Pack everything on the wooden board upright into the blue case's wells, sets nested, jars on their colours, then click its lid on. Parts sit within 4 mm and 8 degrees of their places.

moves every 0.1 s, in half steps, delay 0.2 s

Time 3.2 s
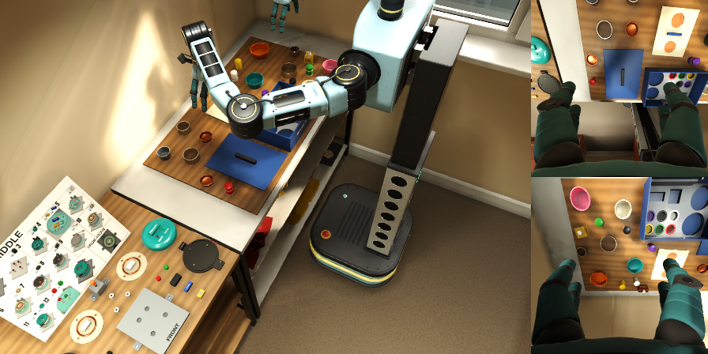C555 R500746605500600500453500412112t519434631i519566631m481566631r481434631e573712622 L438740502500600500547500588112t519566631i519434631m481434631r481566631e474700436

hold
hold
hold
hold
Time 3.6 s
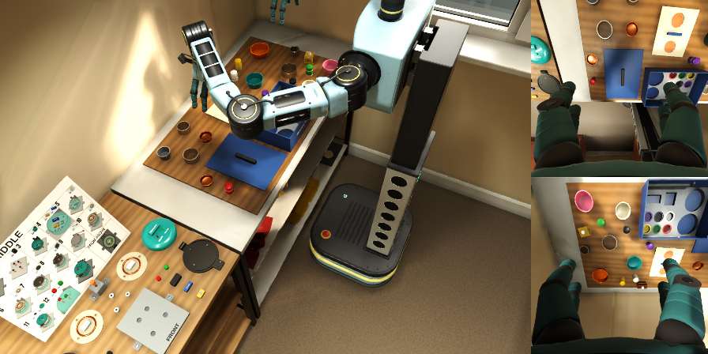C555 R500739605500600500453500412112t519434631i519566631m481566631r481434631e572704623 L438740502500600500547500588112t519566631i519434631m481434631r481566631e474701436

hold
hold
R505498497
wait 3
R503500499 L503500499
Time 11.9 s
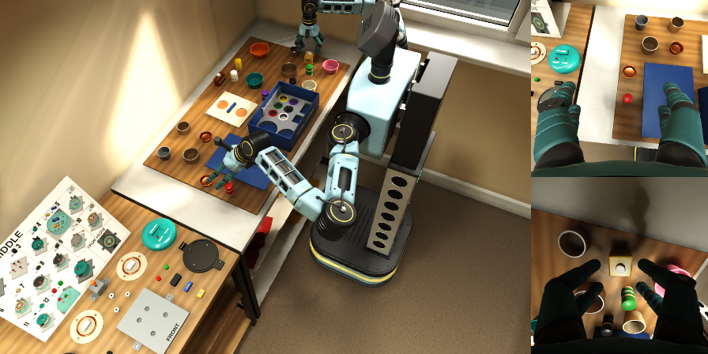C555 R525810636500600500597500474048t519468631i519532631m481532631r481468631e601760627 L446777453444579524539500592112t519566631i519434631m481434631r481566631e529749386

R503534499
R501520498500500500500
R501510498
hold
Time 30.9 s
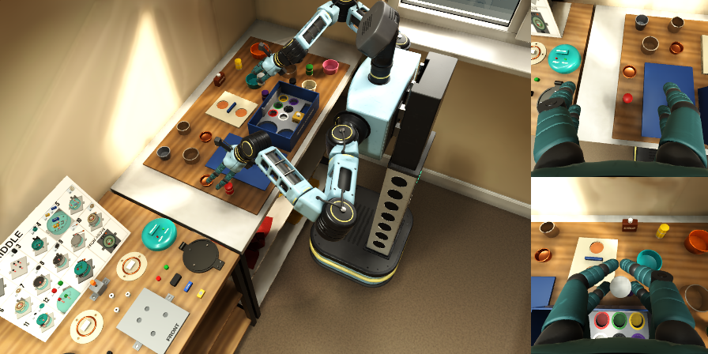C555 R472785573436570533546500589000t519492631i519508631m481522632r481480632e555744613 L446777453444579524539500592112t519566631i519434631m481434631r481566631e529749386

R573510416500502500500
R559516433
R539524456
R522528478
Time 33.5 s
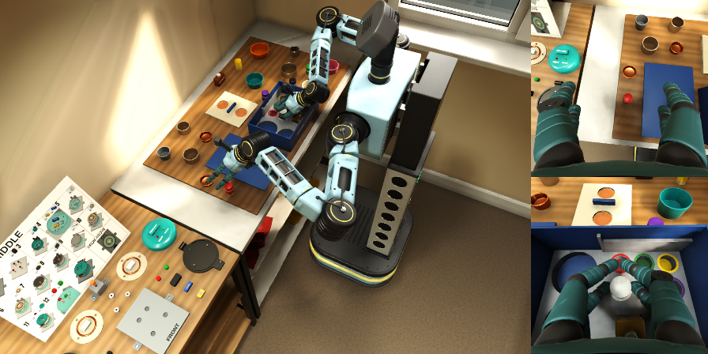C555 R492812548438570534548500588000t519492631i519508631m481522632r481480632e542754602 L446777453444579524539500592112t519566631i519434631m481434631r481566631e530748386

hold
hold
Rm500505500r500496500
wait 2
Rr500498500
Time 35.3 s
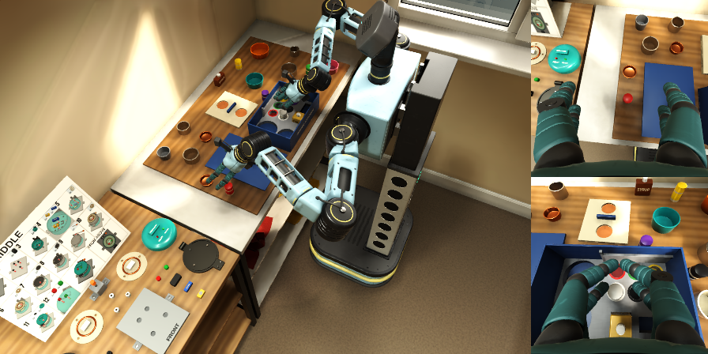C555 R493797552436571530543500590000t519492631i519508631m481527632r481476631e547747606 L446777453444579524539500592112t519566631i519434631m481434631r481566631e530748386

R522484631500476500500
R522496635500476500500
R524500638500474500500
R524500638500474500500
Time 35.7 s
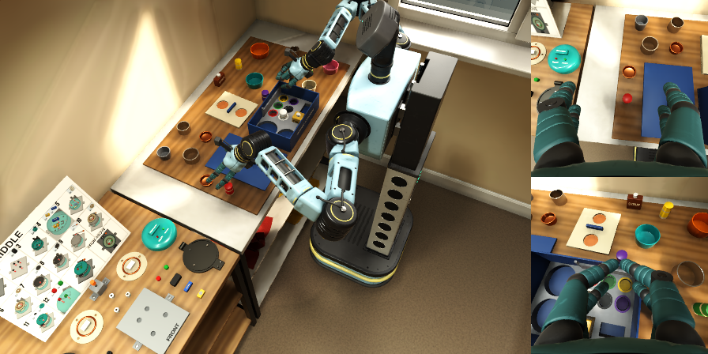C555 R496791572433571521529500596000t519492631i519508631m481527632r481476631e572745622 L446777453444579524539500592112t519566631i519434631m481434631r481566631e530748386

R524500638502474501500
R524498638501474503500
R522498637501472503500
R522498637500472500500
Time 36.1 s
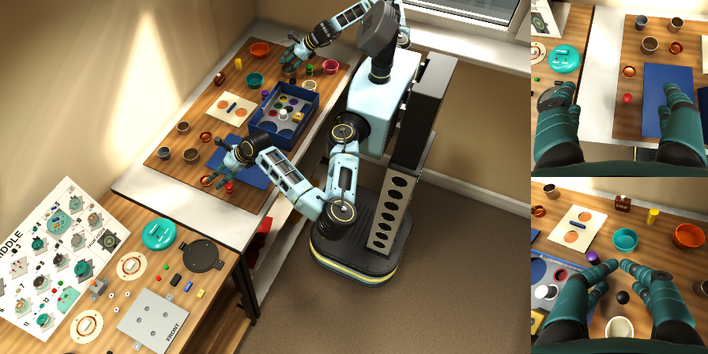C555 R499791596430571509514500599000t519492631i519508631m481527632r481476631e602750627 L446777453444579524539500592112t519566631i519434631m481434631r481566631e530748386

R522498637502474501500
R522498635502474501500
R523500633502474501500
R522510629502476501500
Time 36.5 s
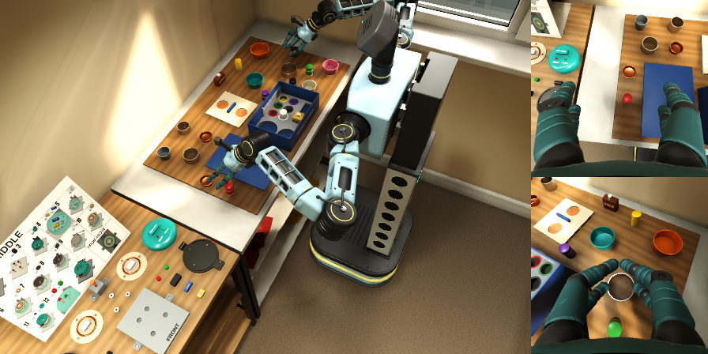C555 R503791620429571498497501600000t519492631i519508631m481527632r481476631e617752624 L446777453444579524539500592112t519566631i519434631m481434631r481566631e529748386

R521526620502476501500
R516550595502480501500
R510566566502482501500
R506564535502488501500e475500507 Le502500501
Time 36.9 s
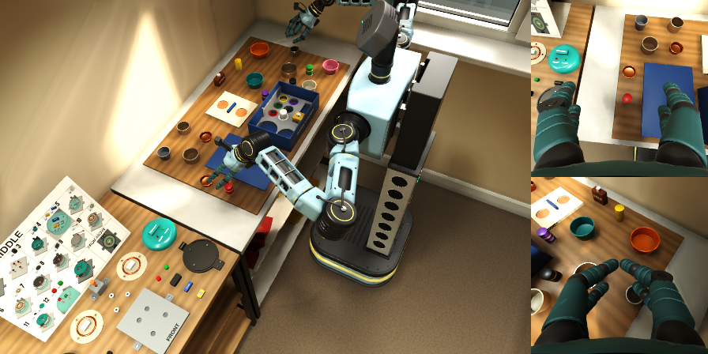C555 R506794642430571487482500598000t519492631i519508631m481527632r481476631e617753624 L446777453443579524539500592112t519566631i519434631m481434631r481566631e529748386

R503550516500492500500
R503528505
hold
hold
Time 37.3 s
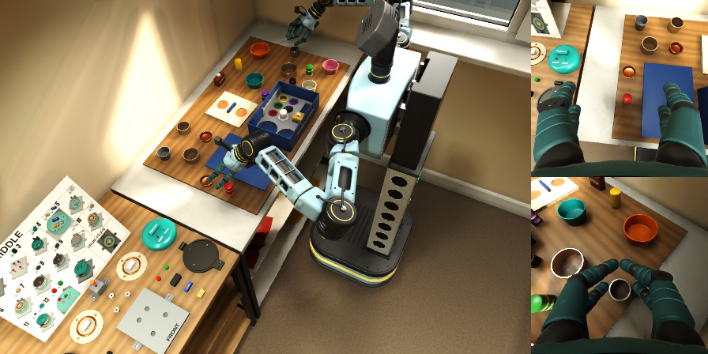C555 R507805649431570482475501597000t519492631i519508631m481527632r481476631e613753625 L446777453443579524539500592112t519566631i519434631m481434631r481566631e530748386

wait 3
R501498498
R499498496
hold
hold
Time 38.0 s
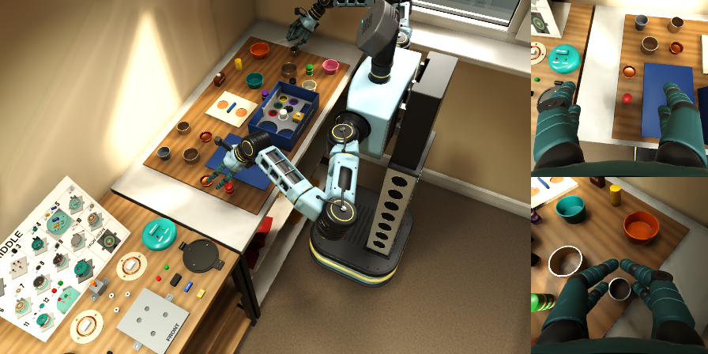C555 R507806649432571482475500597000t519492631i519508631m481527632r481476631e612753625 L446777453444579524539500592112t519566631i519434631m481434631r481566631e530748386

hold
hold
Rm500505500r500494501
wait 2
Rm500505500r500496500
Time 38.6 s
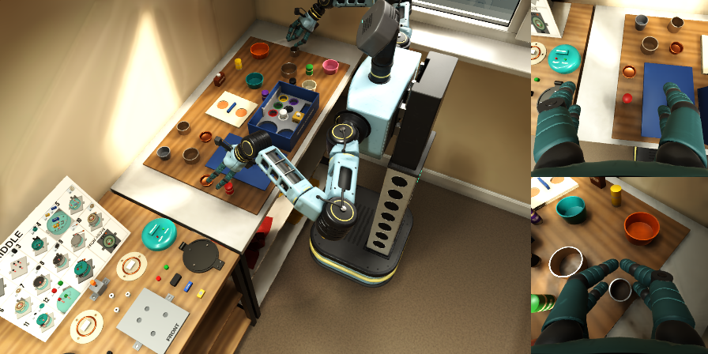C555 R507805648432571482475500597000t519492631i519508631m481529632r481474631e612753625 L446777453444579524539500592112t519566631i519434631m481434631r481566631e529748386

Rr500496500
Rm500504500r500496500
Rr500496500
Rr500496499
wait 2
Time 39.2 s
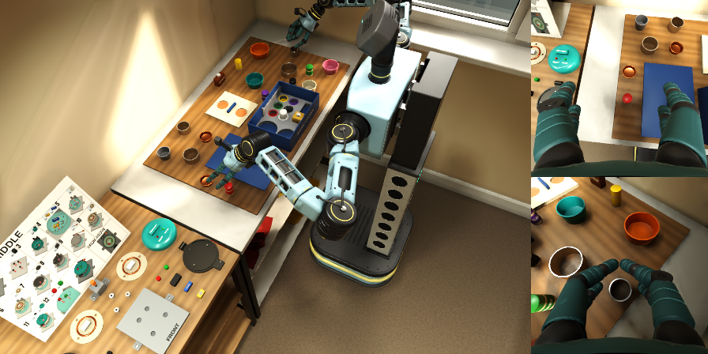C555 R507806648432571482475500597000t519492631i519508631m481535632r481467632e612753625 L446777453444579524539500592112t519566631i519434631m481434631r481566631e530748386

R503518499502500501500
R504538499
R504552501
R502550501
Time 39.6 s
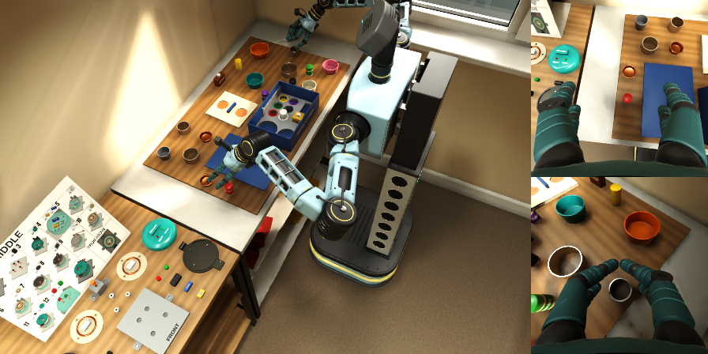C555 R507807648431571482475500597000t519492631i519508631m481535632r481465631e612753625 L446777453444579524539500592112t519566631i519434631m481434631r481566631e530748386

R503540499
R501530498
R503518499
hold
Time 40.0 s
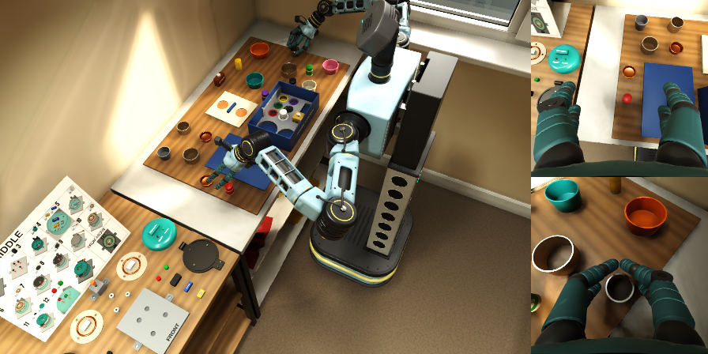C555 R507816649431571482475500597000t519492631i519508631m481535632r481464631e611755625 L446777453444579524539500592112t519566631i519434631m481434631r481566631e529748386

R503502499
hold
hold
Rm500493500r500505500
Rm500494500
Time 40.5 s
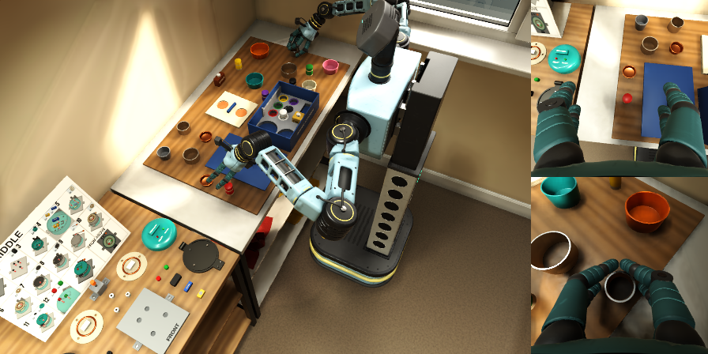C555 R507817649431571482475500597000t519492631i519508631m481535632r481464631e610755626 L446777453444579524539500592112t519566631i519434631m481434631r481566631e530748386

Rm500494500r500505500
Rm500494499r500505500
Rm500494499r500504500
Rm500495500r500504500
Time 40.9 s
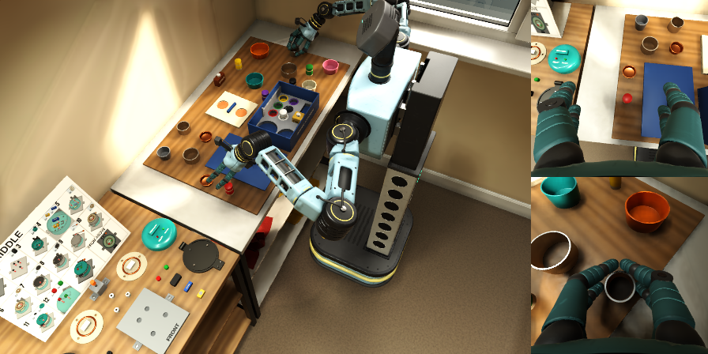C555 R507817649431571482475500597000t519492631i519508631m481530632r481469631e610755626 L446777453444579524539500592112t519566631i519434631m481434631r481566631e530748386

Rm500495500r500504500
hold
Rm500494499
Rm500493499
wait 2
R500464500500494500500
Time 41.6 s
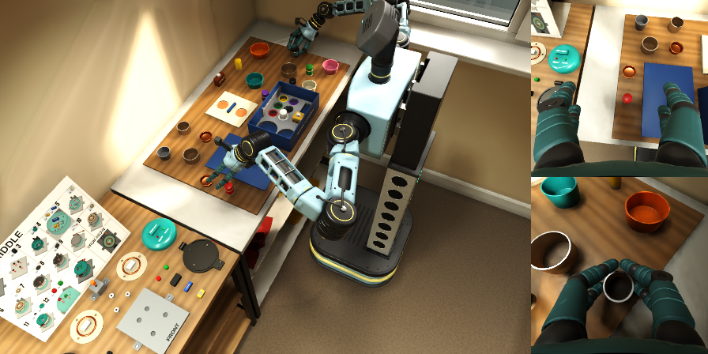C555 R507817649431571482475500597000t519492631i519508631m481526632r481470632e610755626 L446777453444579524539500592112t519566631i519434631m481434631r481566631e530748386

R501428498500488500500
R500392494500480500500
R500378479500472500500
R497386451500468500500
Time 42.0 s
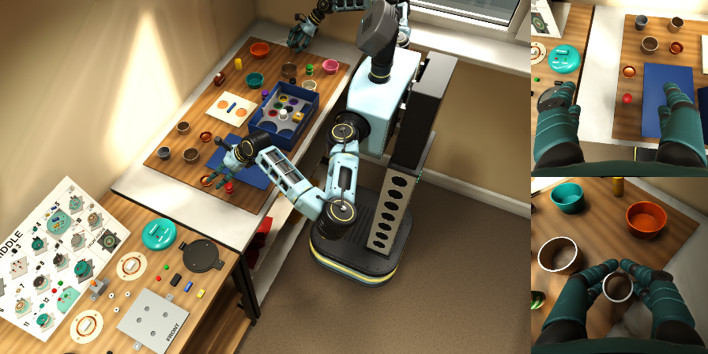C555 R507812649432571480472500596000t519492631i519508631m481526632r481470632e611755626 L446777453444579524539500592112t519566631i519434631m481434631r481566631e530748386

R492404420500464500500
R490438392500464500500
R489466375500462500500
R489486364500460500500e487490502 Le499500502
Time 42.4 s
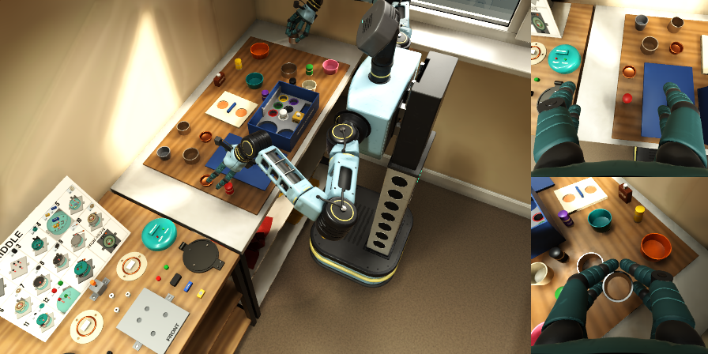C555 R506792639437571468453499588000t519492631i519508631m481526632r481470632e611752626 L446777453443579524539500592112t519566631i519434631m481434631r481566631e530748386

R488496360498458499500
R488498360498458499500
R490500360498456499500
R490500360500456500500
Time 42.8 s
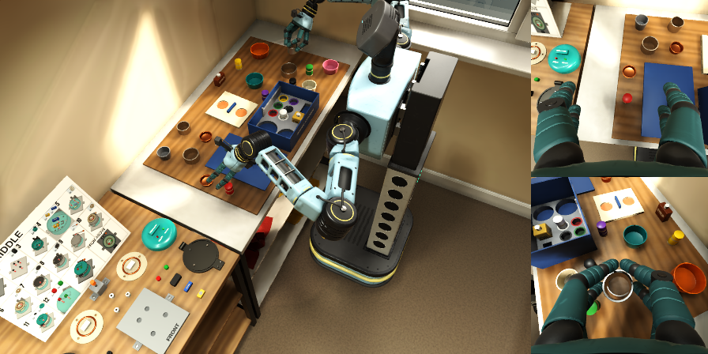C555 R504789616447571454434499575000t519492631i519508631m481526632r481470632e609750626 L446777453444579524539500592112t519566631i519434631m481434631r481566631e529748386

R488500360500456500500
R488500360498456499500e432488504
R488500360498458499500e424488501
R490500360498458499500e419486497 Le497504501
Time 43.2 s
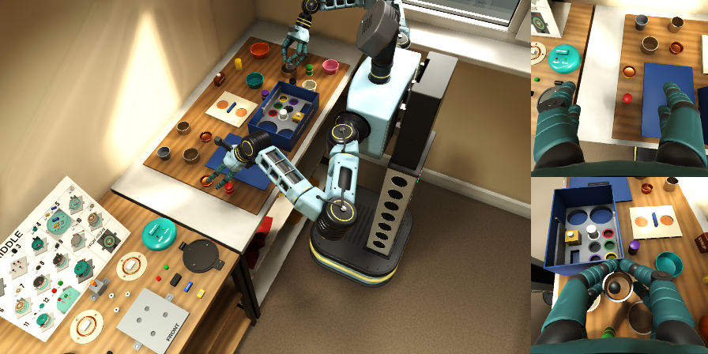C555 R502789592461572442417499556000t519492631i519508631m481526632r481470632e602750627 L446777453444579524539500592112t519566631i519434631m481434631r481566631e529748386

R490500360497458501500e413486491
R489500362499458502500e404488484
R487498362499460502500
R487498362500462500500
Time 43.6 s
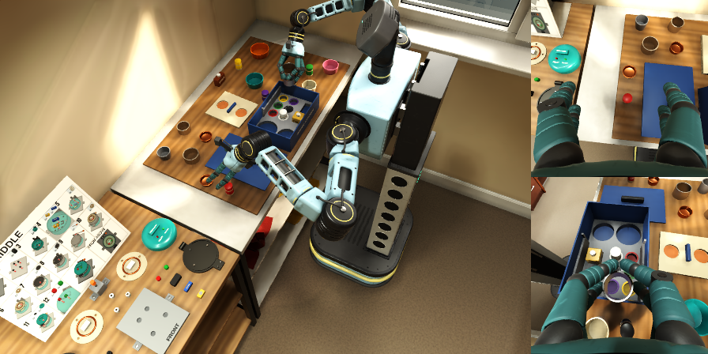C555 R500789567477571434406500533000t519492631i519508631m481526632r481470632e588747626 L446777453444579524539500592112t519566631i519434631m481434631r481566631e529749386

R490498360498462499500
R490498360498464499500
R489500364497466501500e394496443
R491506377497470501500
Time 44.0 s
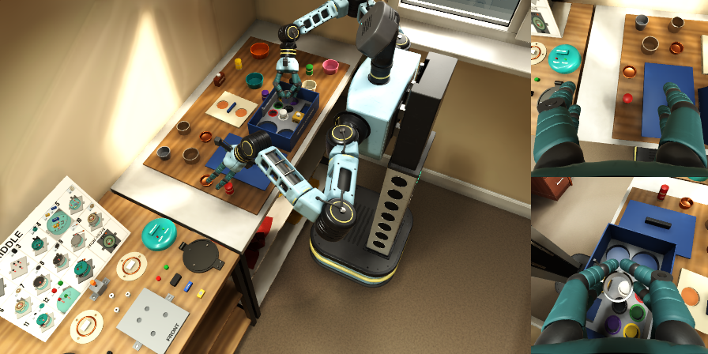C555 R498789543493572431400500510000t519492631i519508631m481526632r481470632e570746622 L446777453444579524539500592112t519566631i519434631m481434631r481566631e529750386

R495512398497476501500
R496522432499482502500
R499528464499488502500
R500522487
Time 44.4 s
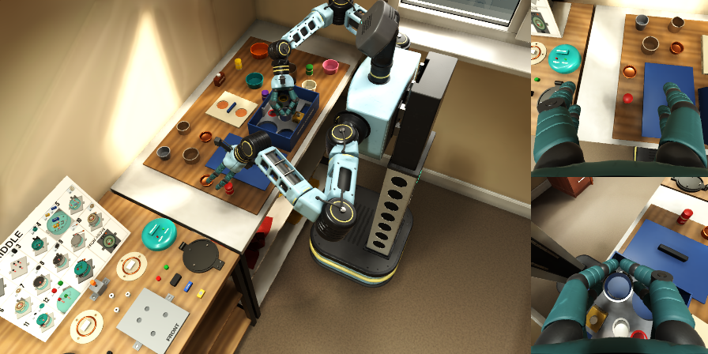C555 R497790522506571430400500492000t519492631i519508631m481526632r481470632e553746612 L446777453444579524539500592112t519566631i519434631m481434631r481566631e529749386

hold
hold
hold
hold
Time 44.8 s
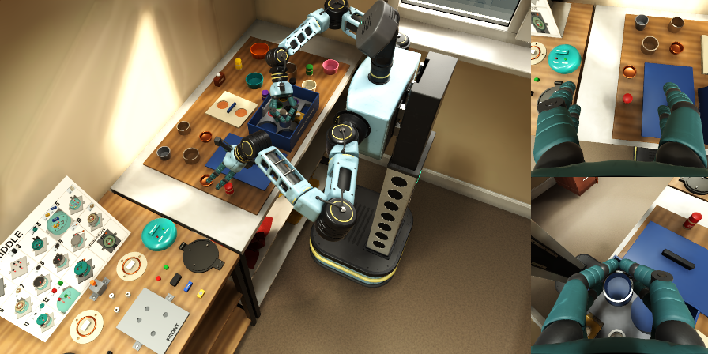C555 R496794519508571430401499488000t519492631i519508631m481526632r481470632e549748609 L446777453444579524539500592112t519566631i519434631m481434631r481566631e529749386

R502500501
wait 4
R506500502
hold
hold
hold
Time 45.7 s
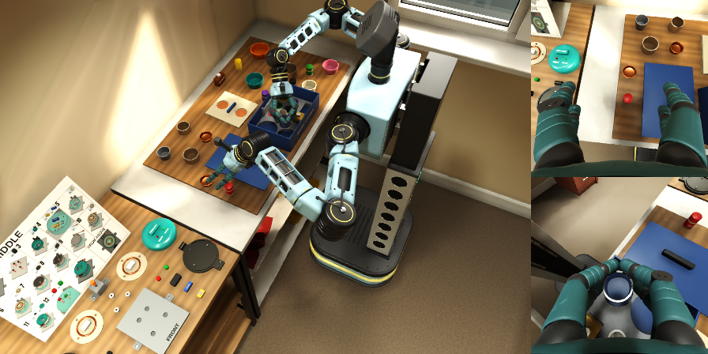C555 R496794519508571430401499488000t519492631i519508631m481526632r481470632e549748609 L446777453444579524539500592112t519566631i519434631m481434631r481566631e529749386

hold
R503512503501500498500
R503528505499500497500
R503548505
R503562503e498528499
